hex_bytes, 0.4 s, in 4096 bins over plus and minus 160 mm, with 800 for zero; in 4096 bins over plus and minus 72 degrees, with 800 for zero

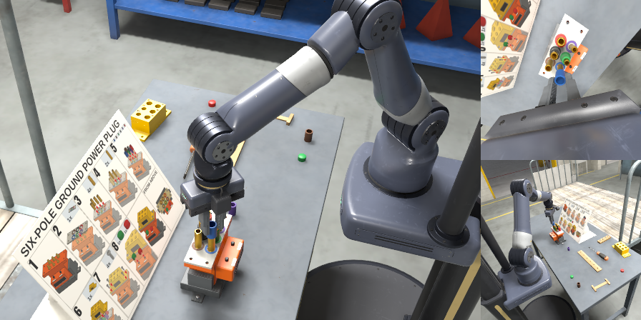R -17 881 769, 1 100 0, 87 -1 49, 20. Base. Camera 1893, 3 68 74, 100 -4 0

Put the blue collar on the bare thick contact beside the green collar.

8027FA82E800800800D9D800800800
